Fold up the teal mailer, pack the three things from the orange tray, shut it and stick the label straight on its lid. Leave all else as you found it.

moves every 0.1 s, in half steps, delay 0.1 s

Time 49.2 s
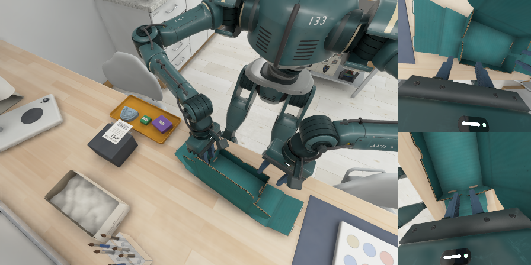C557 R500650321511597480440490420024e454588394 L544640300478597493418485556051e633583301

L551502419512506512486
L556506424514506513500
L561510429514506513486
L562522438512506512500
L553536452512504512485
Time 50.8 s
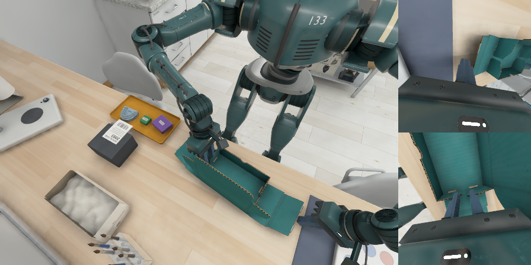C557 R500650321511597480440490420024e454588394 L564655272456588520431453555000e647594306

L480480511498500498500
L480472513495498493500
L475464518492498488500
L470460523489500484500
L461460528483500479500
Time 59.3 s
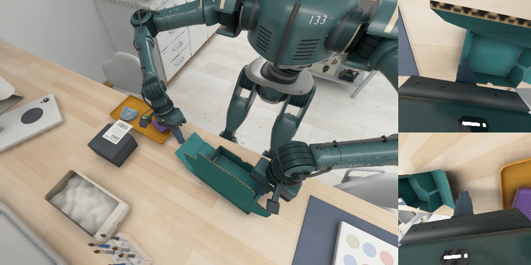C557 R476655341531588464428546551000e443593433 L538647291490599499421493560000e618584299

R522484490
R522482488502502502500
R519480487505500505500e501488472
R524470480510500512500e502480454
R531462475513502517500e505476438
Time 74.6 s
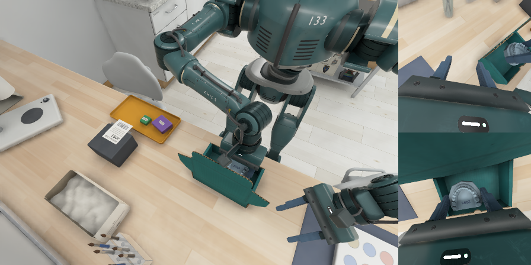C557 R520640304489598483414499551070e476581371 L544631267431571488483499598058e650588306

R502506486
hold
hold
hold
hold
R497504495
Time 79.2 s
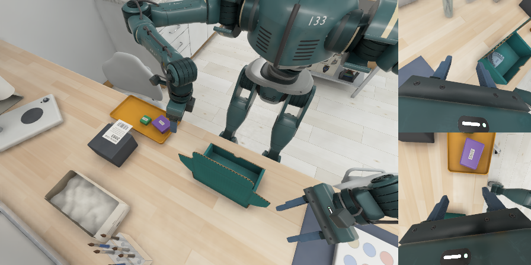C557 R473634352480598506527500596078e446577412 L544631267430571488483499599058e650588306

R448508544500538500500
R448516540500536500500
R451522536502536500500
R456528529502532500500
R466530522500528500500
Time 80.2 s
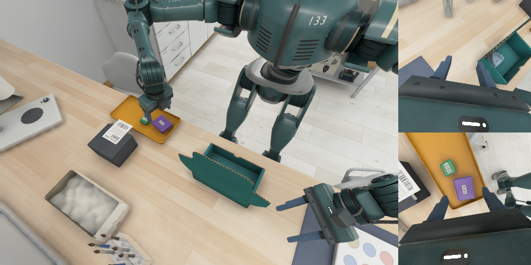C557 R454643366486598514569500572078e443581430 L544631267430571488483499598058e650588306

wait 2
R500520500
R498542500500502502500
R496550499
R498546500500502500500
R500540500
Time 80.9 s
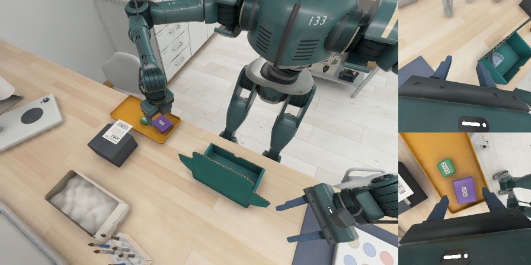C557 R454650366485598514570500572078e443584429 L544631267430571488483499598058e650588306

R500534500
R498530500
R500528500
R500516498
hold
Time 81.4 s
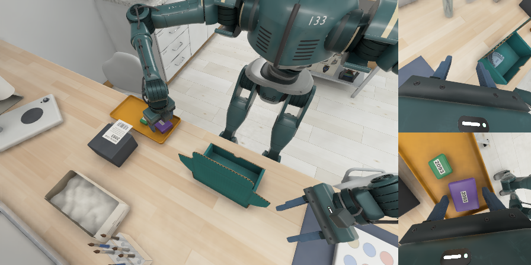C557 R454659366485598515570500571078e443587428 L544631267430571488483499599058e650588306

hold
R500500500500500500464
hold
hold
hold
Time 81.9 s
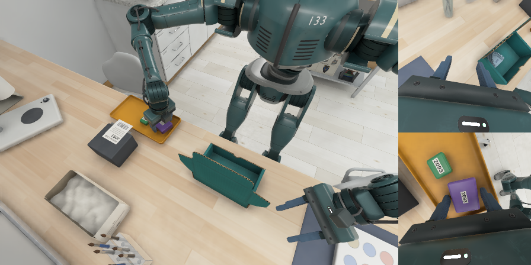C557 R454660365485598515570500572065e443587428 L544631267430571488483499599058e650588306

hold
hold
R500496500
R500476500
R500452500
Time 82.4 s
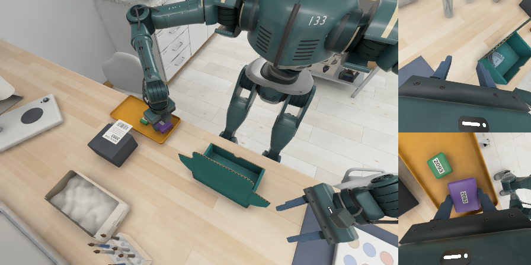C557 R454659365485598515570500572057e443587428 L544631267430571488483499598058e650588306

R500442500500492500500e499474508 Le500502500
R502442500500484500500
R502444498500474500500
R507446495502466500500
R515450484502464500500
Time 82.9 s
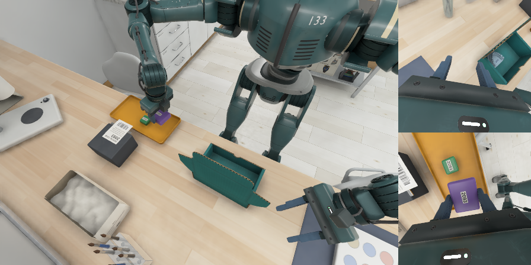C557 R454644365483598512558500581057e443582430 L544631267430571488483499599058e650589306

R525458476500464500500
R532470469500462500500
R538482466500462500500
R539490462500464500500e507486461
R539496460500464500500
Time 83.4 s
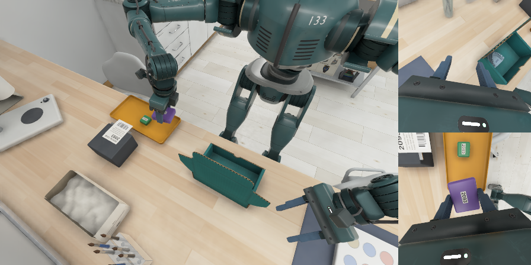C557 R462635358480598506526500597057e443579424 L544631267430571488483499598058e650589306

R541500461500464498500
R541500461498464498500
R541500461498462500500
R541500461500462500500
R541500462500464500500
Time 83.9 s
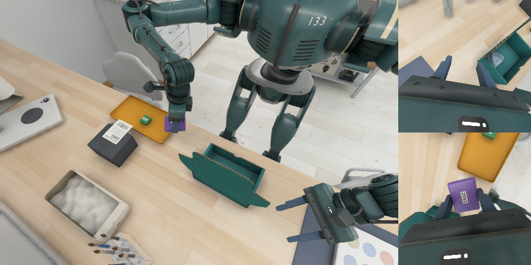C557 R473635347479598498491500600057e446577413 L544631267430571488483499598058e650589306

R541500462498464500500
R541500461498462500500
R541500461500462500500
R541500461500464500500e519492461
R541500461500464500500
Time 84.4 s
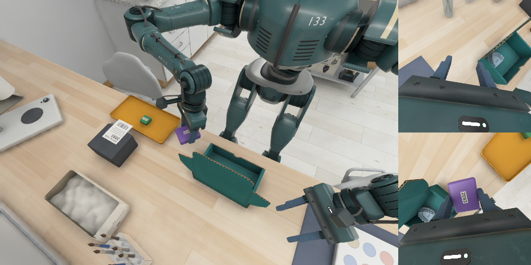C557 R484635336481598491457500590057e450577402 L544631267430571488483499598058e650589306

R543500463500464500500
R543504463498464500500
R543506463498462500500
R543510465500462500500
R542514469500464500500
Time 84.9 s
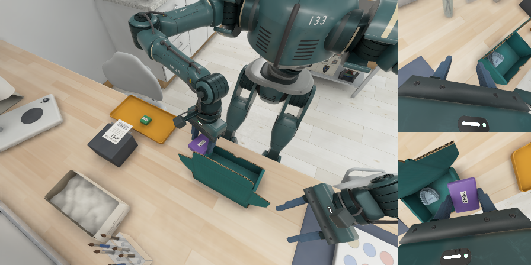C557 R496636325485598485428500569057e455577392 L544631267430571488483499598058e650589306

R544520471500466500500
R543524473498476500500
R541524477498486500500
R525516486
hold
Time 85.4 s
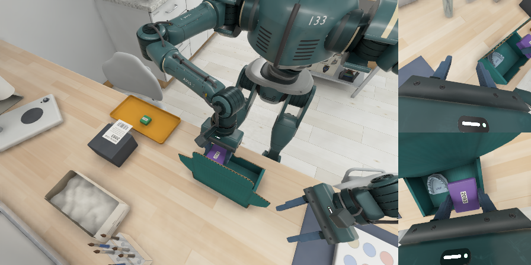C557 R507642318489598482414500551057e462581383 L544631267430571488483499598058e650589306

hold
hold
hold
R500526500e500506498
R502554500e505518495
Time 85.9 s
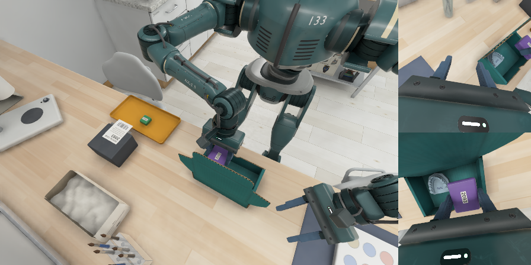C557 R507642318489598482414500551057e462581382 L544631267430571488483499599058e650589306

R502566500500498500500
R502560500
R502544500
R500528500
R500520500
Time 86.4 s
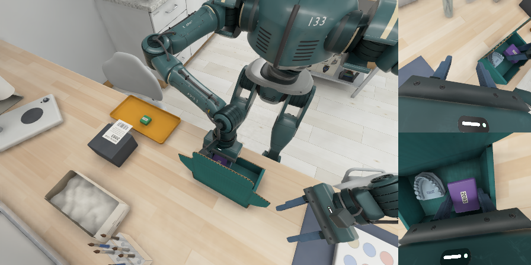C557 R508657318490598482414500550057e463588381 L544631267430571488483499598058e650589306

R500518500500500500510
R500510500500500500508
hold
hold
R500496502
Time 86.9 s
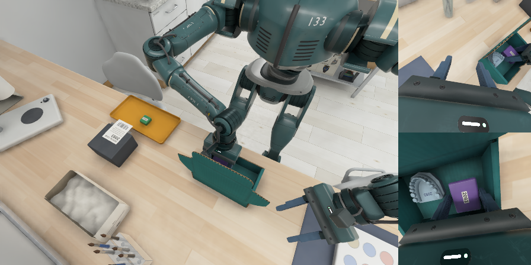C557 R508660318490598482414500550065e464590381 L544631267430571488483499598058e650589306

R502476502
R503452505
R503440505
R503438507e495464503
R498426512e490456508 Le500496500
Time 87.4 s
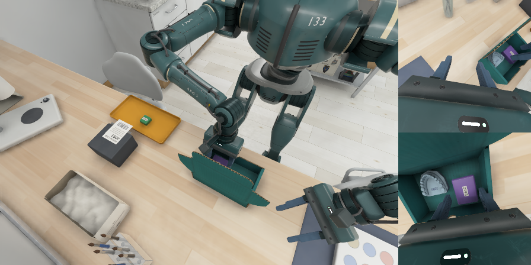C557 R508650319490598482414500550065e463586382 L544631267430571488483499599058e650589306

R486418522e482456521
R459436538e464468546
R432464551e452480569
R419486559
R417496559502500500497
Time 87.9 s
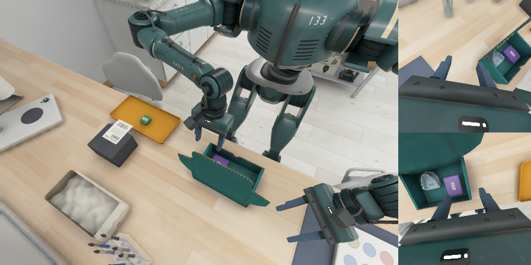C557 R498634328490598482414500550065e455577392 L544631267430571488483499599058e650589306

R417498559502500500497
R415502558
R415502558500502500500e471502594
R416500561e480500594
R416500561e486504595
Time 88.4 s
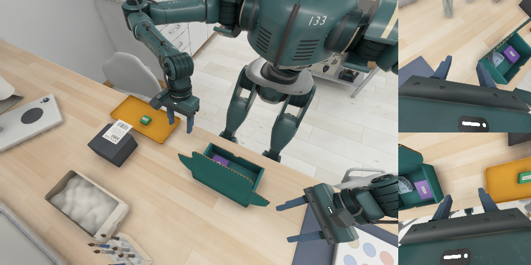C557 R475634345490598482414501551062e444578418 L544631267430571488483499599058e650589306

R415502558e492508592
R415502558e499506585
R417502559
R417506559
R417516555
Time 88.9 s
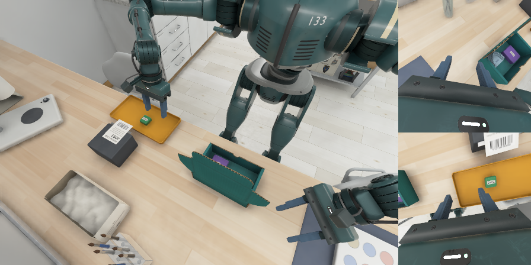C557 R452634361490598482414501551062e443579443 L544631267430571488483499599058e650589306

R429530547
R443538535502502502500
R461532524
R478520512
R489508506500500500500
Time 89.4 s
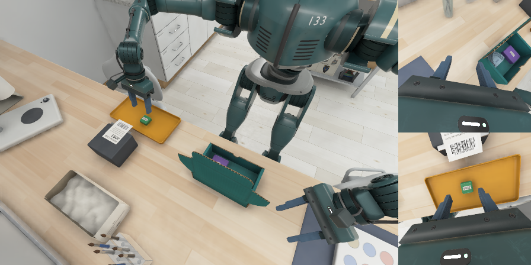C557 R437642372489598483414500551062e446582456 L544631267430571488483499599058e650589306

hold
R500500500
hold
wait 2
R502520500500500500497
R502542498
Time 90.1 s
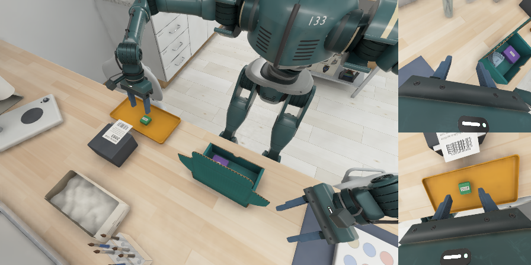C557 R436643372489598482414500551061e446582456 L544631267430571488483499599058e650589306

R502550498500502500500
R502548500
R502540500
R500532500
R498528500
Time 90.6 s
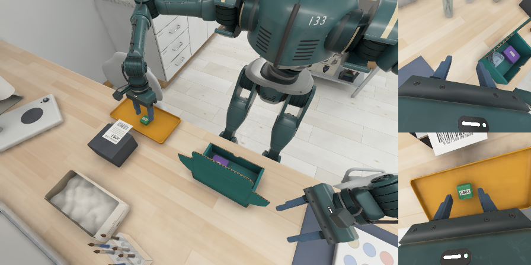C557 R437654372489598483415500552059e445585455 L544631267430571488483499599058e650589306

R500528500
R500518500
hold
hold
R500498500500500500462
